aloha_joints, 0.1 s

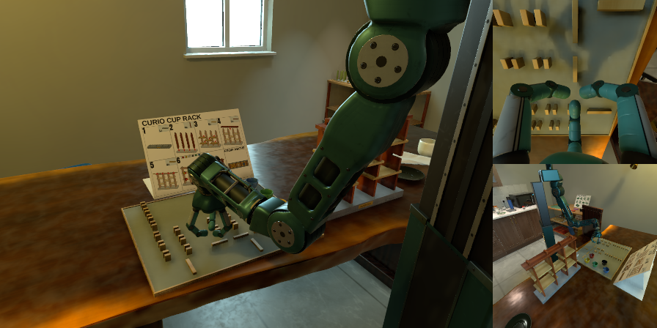R joints 46 17 89 -30 -78 -131, 347 -351 50, 0 0 -100, 10 100 0, 17, tips 0 -17 137, 15 8 137, -15 8 137. Torso joints 709. Base. Camera 311 441 605, -7 -92 -39, -100 7 2
[0.798, 0.288, 1.546, -0.523, -1.369, -2.289, 0.12, 0.000, -0.017, 0.137, 0.015, 0.008, 0.137, -0.015, 0.008, 0.137, 0.709, 0.000, 0.000, 0.000]

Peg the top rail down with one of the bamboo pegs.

[0.798, 0.284, 1.491, -0.531, -1.320, -2.256, 0.12, 0.000, -0.017, 0.137, 0.014, 0.009, 0.137, -0.014, 0.009, 0.137, 0.709, 0.000, 0.000, 0.000]
